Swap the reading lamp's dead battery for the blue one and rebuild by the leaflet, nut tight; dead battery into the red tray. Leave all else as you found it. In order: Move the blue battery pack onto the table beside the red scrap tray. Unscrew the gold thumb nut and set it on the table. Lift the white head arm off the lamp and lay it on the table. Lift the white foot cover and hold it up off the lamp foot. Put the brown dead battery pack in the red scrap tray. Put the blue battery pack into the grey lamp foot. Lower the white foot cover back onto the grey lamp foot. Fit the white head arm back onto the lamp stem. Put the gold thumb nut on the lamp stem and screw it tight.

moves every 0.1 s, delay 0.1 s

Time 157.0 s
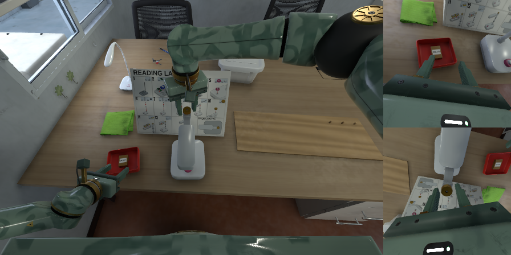C554 R495609339500600499411500455038e558536308 L429652309513564575598500482059e368576240 E500554

R500499500501445500500
R499499500501445500500
R500500500500446500500
R500500500500446499500
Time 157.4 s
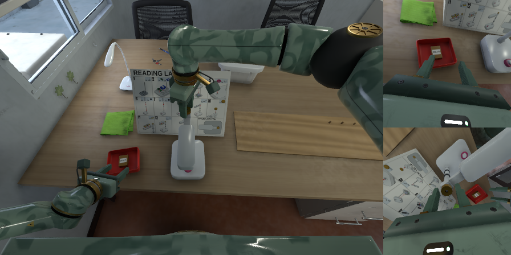C554 R495609339500600500469500405038e559542308 L429652309513564575598500482059e369576241 E500554

R500500499500445500500
R500500499500445500500
R501500500501445500500
R500500500501445500500
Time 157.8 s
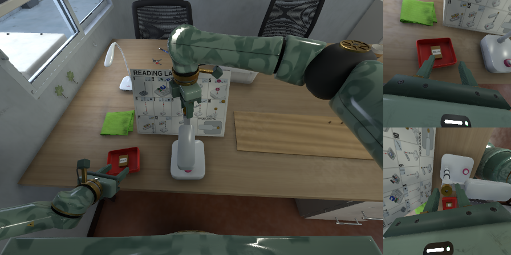C554 R495609339500600499545499411038e560548308 L429652309513564575598500482059e369577240 E500554

R500499499500446500500
R500499499500446500500
R500500500500445500500
R500500500500445500500
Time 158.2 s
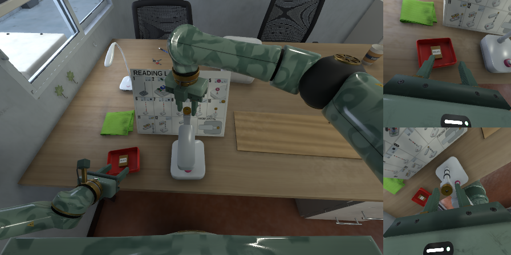C554 R495609339500600499595500468038e560553307 L429652309513564575598500482059e369577240 E500554

R500500500501445500500
R500500499501445500500
R500500499500446500500
R500500499500449500500
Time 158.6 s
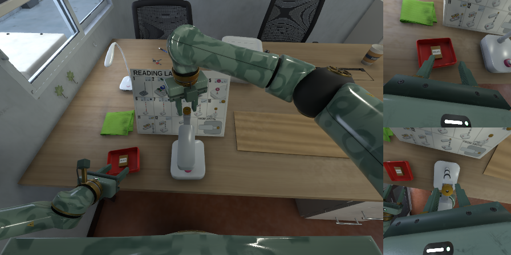C554 R495609339500600500589500545038e559558306 L429652309513564575598500482059e369577240 E500554

R500499500500467500500
R500499500500487500500
hold
R500500499500500500462
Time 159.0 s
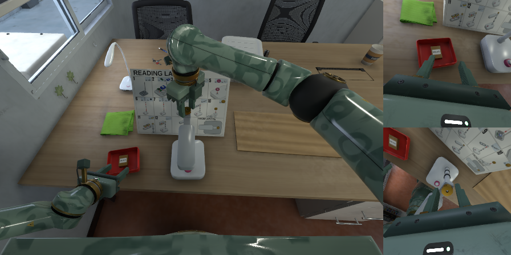C554 R495609339500600500565500576038e558561305 L429652309513564575598500482059e369577240 E500554

hold
hold
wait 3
R500500499500522500500
R500500499500544500500
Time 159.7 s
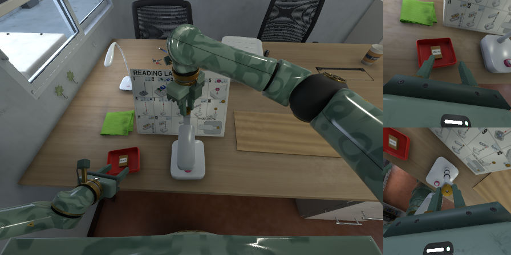C554 R495609339500600500565500576025e558561305 L429652309513564575598500482059e368576240 E500554

R500500499500555500500
R500500499500555500500
R500500499500555500500
R500500499500555500500
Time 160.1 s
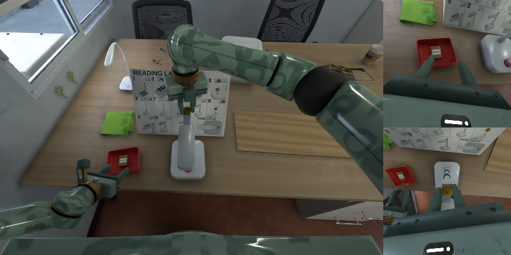C554 R495609339500600500599500517025e559557306 L429652309513564575598500482059e368577240 E500554

R500500499500555500500
R500500499500554500500
R500500499500554500500
R500500499500555500500
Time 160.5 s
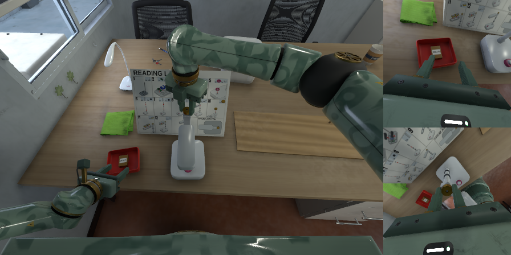C554 R495609339500600500582500442025e559551307 L429652309513564575598500482059e368577240 E500554

R500500499500555500500
R500500499500555501500
R500500499500555501500
R500500499500555500500
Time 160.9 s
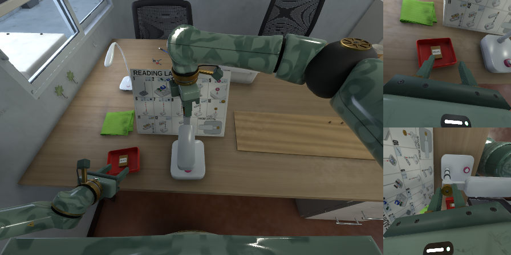C554 R495609339500600500517500401025e560546308 L429652309513564575598500482059e369577240 E500554

R500500499500555500500
R500500499500555500500
R500500499500554500500
R499500499499554500500
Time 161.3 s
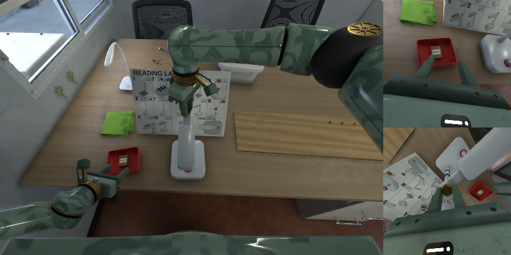C554 R495609339500600500442500419025e559541308 L429652309513564575598500482059e368577240 E500554

R499500499500555500500e495484499
R500500499500555501500
R500500499500555501500
R500500499500555501500
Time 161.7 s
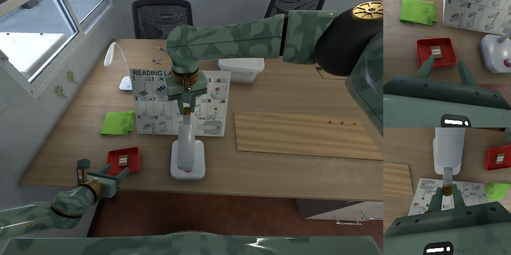C554 R495609339500600500401500483024e557535308 L429652309513564575598500482059e368576240 E500554

R500500499500555501500
R500500499500554500500e491483497
R500500499500554500500
R500500499500555500500
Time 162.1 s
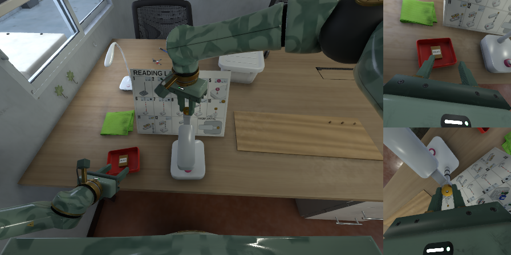C554 R495609339500600500418500558024e554529307 L429652309513564575598500482059e368577240 E500554

R500500499500555500500
R500500499500551501514
R500500499500533500500
R501500500500513500500
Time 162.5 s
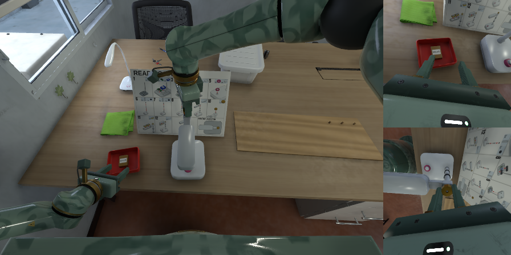C554 R495610339500600500481500598033e551523305 L429652309513564575598500482059e369577240 E500554

R500499500
R500499500500496500500
R500499500500478500500
R500500499500458500500e507508502
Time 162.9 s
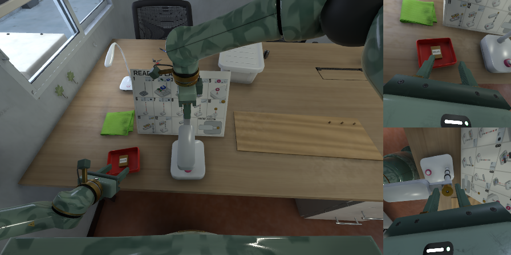C554 R495610339500600499491501600038e550522305 L429652309513564575598500482059e369577240 E500554

R501500500501447500500
R500500500500445500500
R500499500500445500500
R500500500500446500500
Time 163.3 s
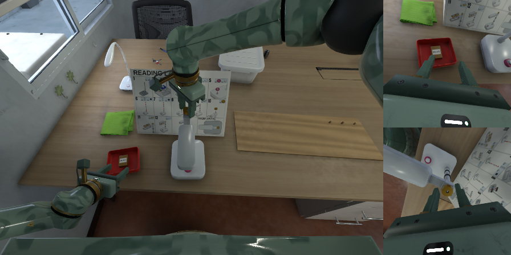C554 R495609339500600500431500572038e554527306 L429652309513564575598500482059e368576240 E500554

R500500499500446500500
R501500500500445500500
R501499500500445500500
R500500499501445500500
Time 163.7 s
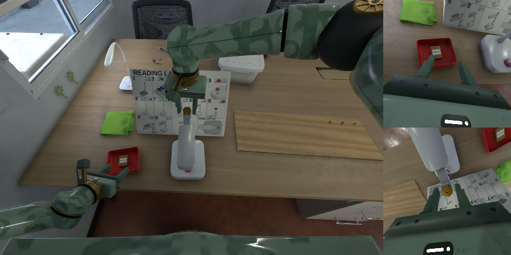C554 R495609339500600499400500503038e557534307 L429652309513564575598500482059e368576240 E500554

R500500499501446500500
R500500499500445500500
R500499500500445499500
R500500500500446499500e502510499
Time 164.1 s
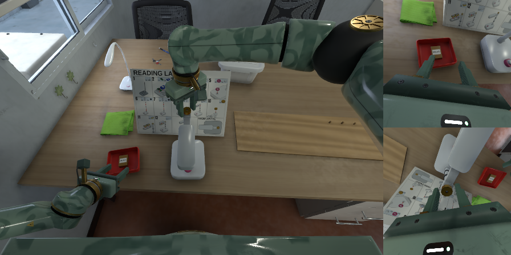C554 R495609338500600500428500431038e559540308 L429652309513564575598500482059e368576240 E500554

R500500500500446500500
R500500500500445500500
R500500499500445500500
R500500499500445500500
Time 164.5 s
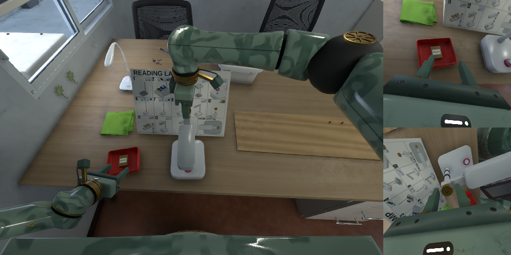C554 R495609339500600500498500400038e559545308 L429652309513564575598500482059e369577240 E500554

R500500500501446500500
R500500500501446500500
R500499500500445500500
R500499500500445500500
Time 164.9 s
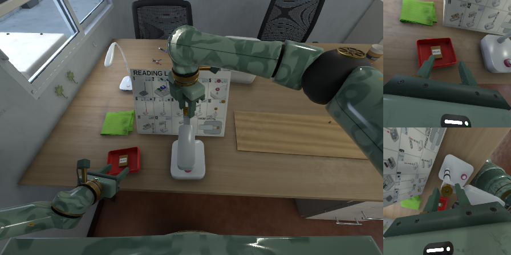C554 R495609339500600500569500427038e560551307 L429652309513564575598500482059e369576240 E500554

R500500499500445500500
R500500499501445500500
R500500499501445500500
R500500499500446500500
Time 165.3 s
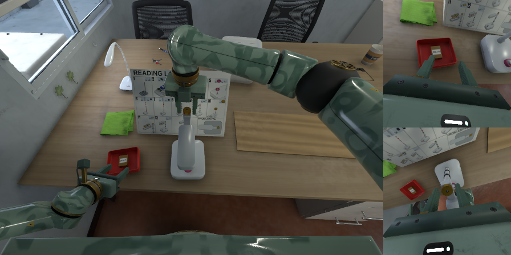C554 R495609339500600500600500498038e559556306 L429652309513564575598500482059e369576240 E500554

R500500500500446500500
R500500500500449500500
R500499500500467500500
R500499500500487500500
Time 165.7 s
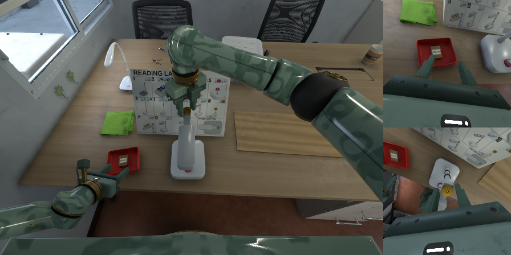C554 R495609339500600500574500567038e558561305 L429652309513564575598500482059e369576240 E500554

hold
R500500499500500500462
hold
hold
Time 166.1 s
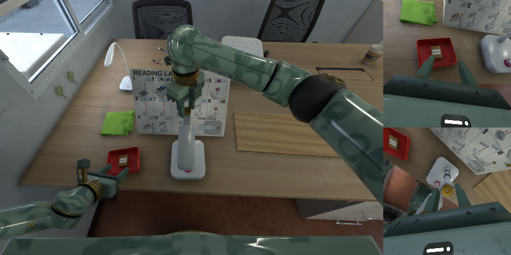C554 R494609339500600499565500576029e558561305 L429652309513564575598500482059e369576240 E500554

hold
hold
hold
R500500499500523500500
R500500499500546500500
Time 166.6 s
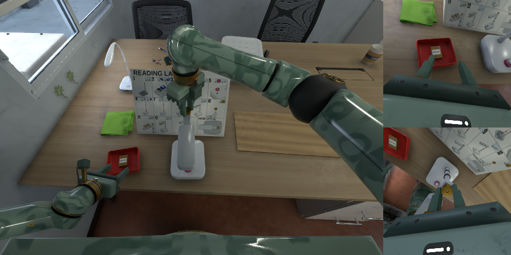C554 R495609339500600500567500574025e558561305 L429652309513564575598500482059e368576240 E500554

R500500499500558500500
R500500499500559500500
R500500499500559500500
R500500499500558500500
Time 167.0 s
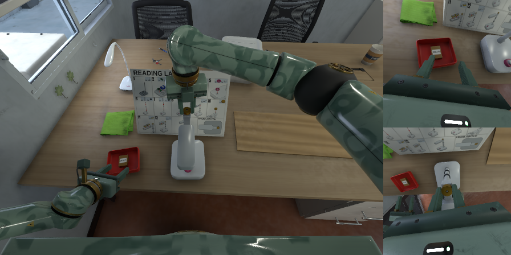C554 R495609339500600500600500502024e559557306 L429652309513564575598500482059e368577240 E500554

R500500499500558500500
R500500499500558500500
R500500499500558500500
R500500499500559500500
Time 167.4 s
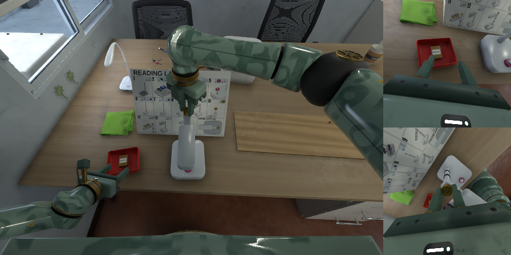C554 R495609339500600500569500428024e560551307 L429652309513564575598500482059e368577240 E500554

R500500499500559500500
R500500499500558500500
R500500499500558500500
R500500499500558500500
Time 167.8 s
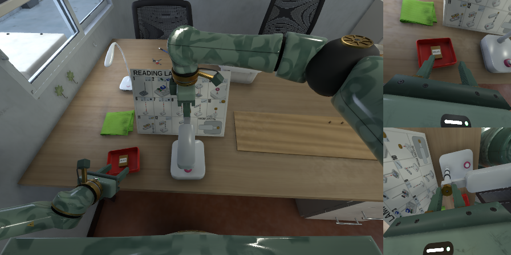C554 R495609339500600500492500400024e559546308 L429652309513564575598500482059e369577240 E500554

R500500499500558500500
R500500499500558500500
R500500499500559500500
R500500499500556500500
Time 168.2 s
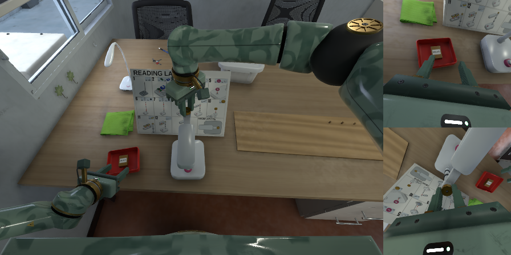C554 R495609339500600500421500439024e558540308 L429652309513564575598500482059e368577240 E500554

R500500499500545500500e496485499
R500500499500534500500
R500500499500529500500
R500500499500528500500
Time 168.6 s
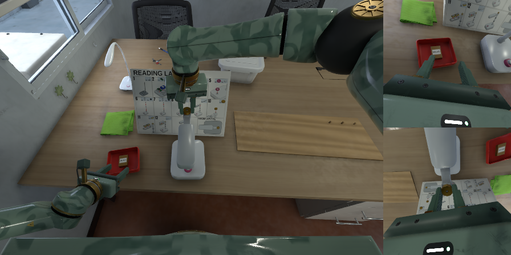C554 R495609339500600500400500493024e557535308 L429652309513564575598500482059e369576240 E500554

R500500499500524500500
R500500499501518500500
R500500499501512500500
R500500499500509500500
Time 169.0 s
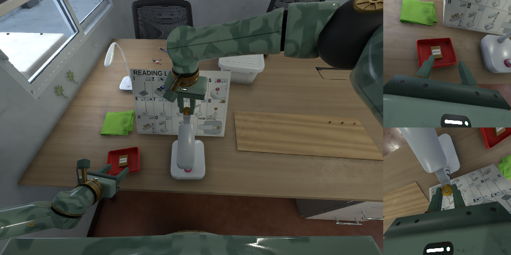C554 R495609339500600500402500522024e556532307 L429652309513564575598500482059e368576240 E500554

hold
hold
hold
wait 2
R500500499500512500500
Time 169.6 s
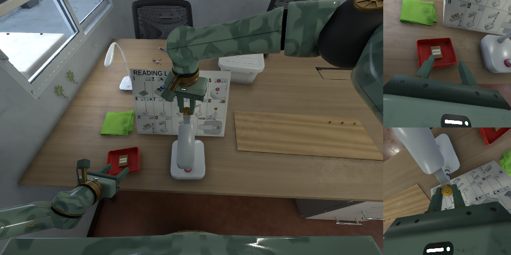C554 R495609339500600500404500527024e556532307 L429652309513564575598500482059e368576240 E500554

R500500499500522501500
R500500499500524501500
R500500499500521500500
R500500499500516500500
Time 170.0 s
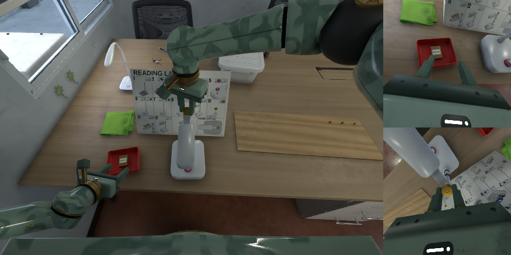C554 R495609339500600500412500547024e555530307 L429652309513564575598500482059e369576240 E500554

R500500499500511500500
hold
hold
hold
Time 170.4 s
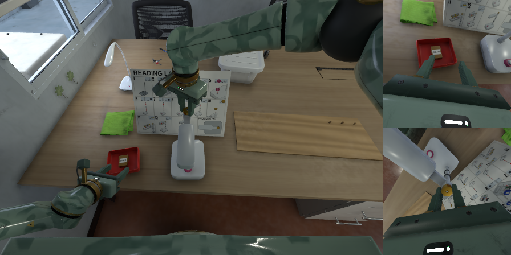C554 R495609339500600501419500559024e555529307 L429652309513564575598500482059e369576240 E500554

hold
hold
R500500499499502500516
hold
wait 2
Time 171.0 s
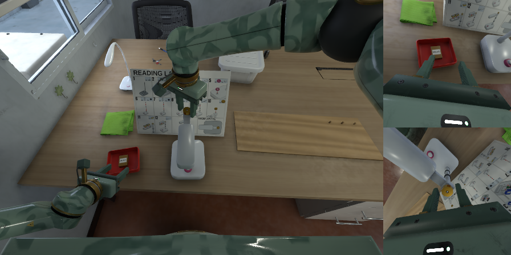C554 R495610339500600500420500560040e555529307 L429652309513564575598500482059e368576240 E500554

hold
hold
R501484499
R504468497500500500505
R518464491
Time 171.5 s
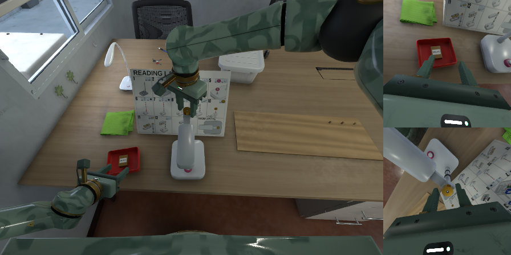C554 R495608338500600500421501561040e555528306 L429652309513564575598500482059e369576240 E500554

R534471483500500500507
R549481476
R556488472500500500505
R554492473
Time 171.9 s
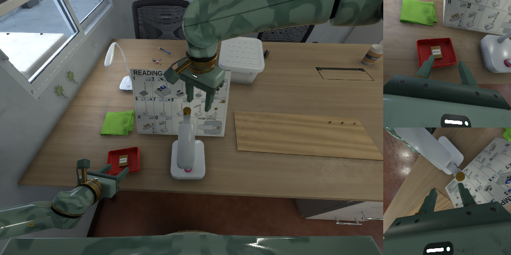C554 R507595333500600500421500561052e569517303 L429652309513564575598500482059e369576240 E500554

R547494476
R534496482
R523498488499500500503
R513498494
